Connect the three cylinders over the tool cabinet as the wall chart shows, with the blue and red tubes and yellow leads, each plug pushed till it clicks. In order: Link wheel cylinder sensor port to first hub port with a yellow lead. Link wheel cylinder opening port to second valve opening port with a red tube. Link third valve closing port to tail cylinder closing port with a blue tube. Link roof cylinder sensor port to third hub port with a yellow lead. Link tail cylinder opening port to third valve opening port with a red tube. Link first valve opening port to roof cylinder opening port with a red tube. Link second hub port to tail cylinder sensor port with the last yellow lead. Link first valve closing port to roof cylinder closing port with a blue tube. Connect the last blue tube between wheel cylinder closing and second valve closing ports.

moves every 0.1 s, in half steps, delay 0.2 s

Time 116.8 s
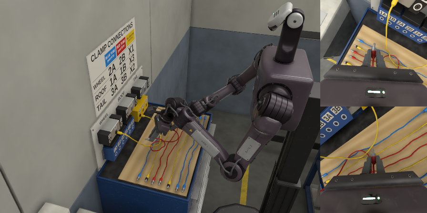C536 R513753539443579522562524575012e606716592 L486730496451587497492500600012e574724446

R469492424491466506500 L480464541503534501500
R464494433491470504500 L476468538500530500500
R447500459493478503500 L470480532500522500500
R428504488496486501500 L465494525500512500500
R413508514498494501500e453484469 L460504518501506502500
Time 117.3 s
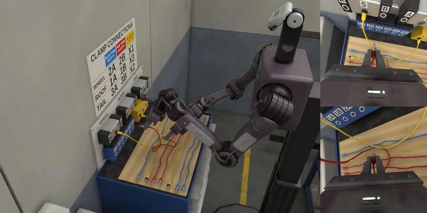C536 R504752518437577497534532588012e603719582 L479720507452587512524499597012e571722463

R405510527e444474473 L457510515501502502500
R404510534e440466475 L456512513
R408510533 L458512513
R418510531 L462516513
R431508528 L466520512
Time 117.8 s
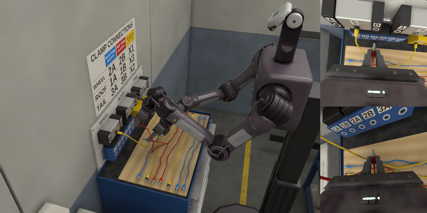C536 R480755520437577491529534590012e591714573 L467722513453587516530499595012e563717467

R454506521 L476518510
R475502512 L487512505
R490500508
L503498501
hold
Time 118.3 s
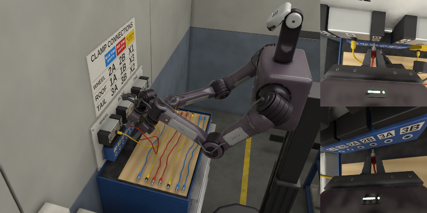C536 R463758526437577491528534590012e580706567 L458727515453587516530499596012e557713466

hold
hold
hold
hold
R503496503
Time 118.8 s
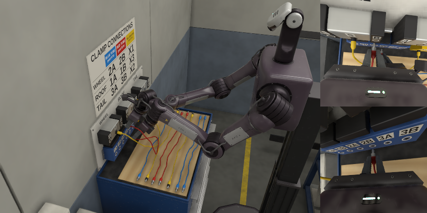C536 R462758526437577491529534590012e580706567 L458727515453587516530499596012e557713466

hold
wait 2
R503496501 L503498503
R499494503 L501498508
R494494502 L497498510
R493498503 L496500506
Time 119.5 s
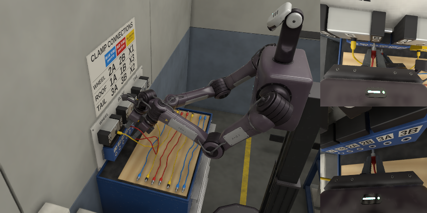C536 R462758527437577491529534590012e580705567 L458727515453587516530499596012e557713466

R494500502 L495502504
R495500504 L494500502
R495498504 L494498502
R495496504 L494496502
R493494505 L493496505
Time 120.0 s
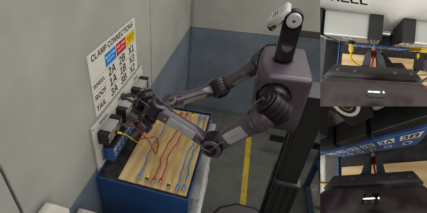C536 R460758527437577491529534590013e578704566 L456727517453587516530499596012e555711467

R490494506 L490494506
R486494508500502504500 L488494507501500504500
R486494508500502506500 L485494506502500506500
R484492509 L483494507503500507500
R480492510 L480494508
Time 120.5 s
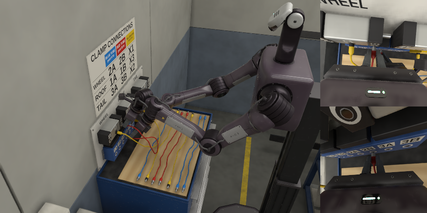C536 R458758528437577491529534590012e576702564 L454728517454587515529499596012e554710467

R477492512500502506500 L478494509
R477494512 L478494509
R480492510
hold
hold
